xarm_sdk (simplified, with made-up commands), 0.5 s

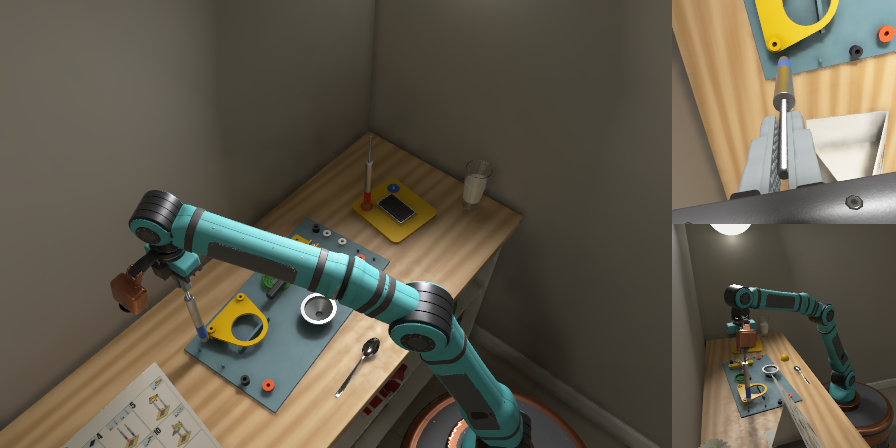R 586 598 304, 0 -1 -100, -89 -46 1, 7. Base. Camera -181 640 1347, 56 -31 -77, -49 -87 0
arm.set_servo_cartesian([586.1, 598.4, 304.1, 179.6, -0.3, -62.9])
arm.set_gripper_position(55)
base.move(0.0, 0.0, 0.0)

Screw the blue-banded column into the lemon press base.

arm.set_servo_cartesian([598.7, 446.5, 362.1, 177.7, -2.0, -63.0])
arm.set_gripper_position(1)
base.move(-0.1, -0.1, 0.0)
